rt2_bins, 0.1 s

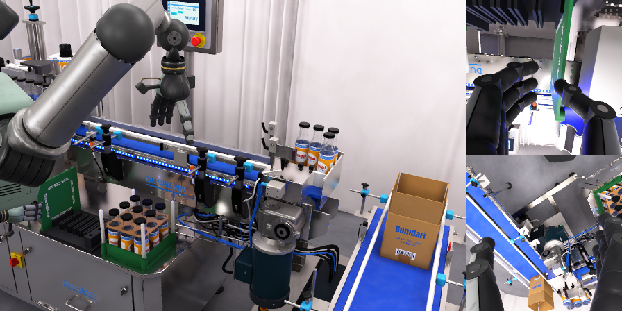R 445 -190 730, 0 1 -100, 0 100 1, 126, tips 0 -75 145, 23 74 147, 0 74 147, -23 74 147. L 239 609 161, 87 41 -29, -43 90 0, 20, tips 0 22 145, 23 -16 146, 0 -16 147, -23 -16 147. Base. Camera -91 -1161 1146, 55 73 -40, 81 -59 4

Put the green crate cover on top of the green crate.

0 128 128 128 128 128 128 0 128 128 128 128 128 128 128 128 128 128 128 128 125 134 128 129 125 124 220 128 125 128 128 128 128 128 128 128 128 128 128 128 128 128
